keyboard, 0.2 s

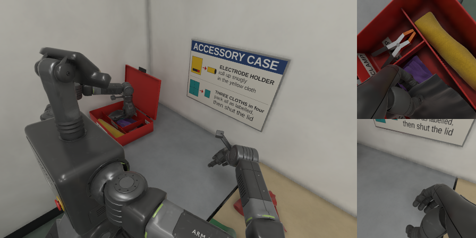R 182 566 530, -50 84 21, 57 14 81, 40, tips 15 20 124, 21 74 126, 4 74 125, -13 75 122, -28 77 109. L -351 678 1049, -48 74 47, -53 -67 52, 0, tips 16 -43 122, 21 -59 125, 4 -58 125, -13 -55 122, -27 -56 109. Base. Camera 1559, 3 55 83, 100 -5 0

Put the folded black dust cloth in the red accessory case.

R> x1 L> d5 f2 s4
